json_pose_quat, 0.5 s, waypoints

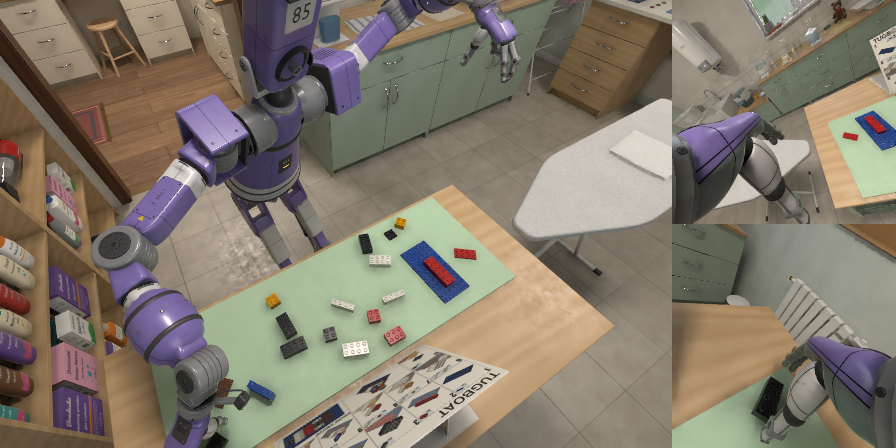R 488 -597 929, 0 0 -100, 28 -96 0, 88, tips 15 -5 125, 24 98 125, 6 98 125, -10 41 66. L 402 420 1299, 0 0 -100, -100 0 0, 96, tips 15 12 123, 23 -106 124, 6 -106 125, -10 -41 66. Base. Camera 733 -429 1729, -45 42 -79, 71 71 -3
{"right": {"position": [0.488, -0.597, 0.929], "rotation": [0.001, -0.990, -0.140, -0.002], "gripper": 0.088, "thumb": [0.015, -0.005, 0.125], "index": [0.024, 0.098, 0.125], "middle": [0.006, 0.098, 0.125], "ring": [-0.010, 0.041, 0.066]}, "left": {"position": [0.402, 0.420, 1.299], "rotation": [0.001, 0.707, -0.707, -0.001], "gripper": 0.096, "thumb": [0.015, 0.012, 0.123], "index": [0.023, -0.106, 0.124], "middle": [0.006, -0.106, 0.125], "ring": [-0.010, -0.041, 0.066]}, "base": [0.000, 0.000, 0.000]}

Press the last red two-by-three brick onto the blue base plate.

{"right": {"rotation": [0.000, -0.990, -0.140, -0.002]}, "left": {"position": [0.406, 0.428, 1.284], "rotation": [0.021, 0.726, -0.687, 0.019], "middle": [0.005, -0.106, 0.125]}}
